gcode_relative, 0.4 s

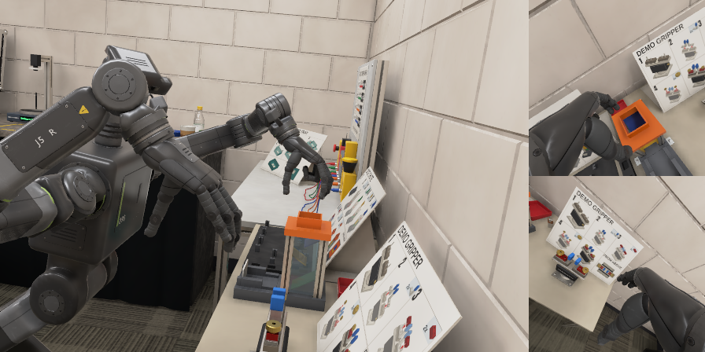R 361 -449 295, 0 0 -100, 100 0 0, 96, tips 15 -12 123, 21 106 124, 4 106 125, -13 107 122, -28 104 102. L 518 56 260, 0 -20 -98, -99 10 -2, 72, tips 15 -3 124, 24 -90 126, 6 -91 125, -10 -41 66, -22 -39 60. Base. Camera 511 -1090 524, -8 98 -20, 99 10 10

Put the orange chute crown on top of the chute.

T1 G91 G1 X-0.1 Y0.6 Z0.4
T2 G91 G1 X-58.5 Y68.5 Z10.9 A6.2 B-0.8 C-10.7 S72.5
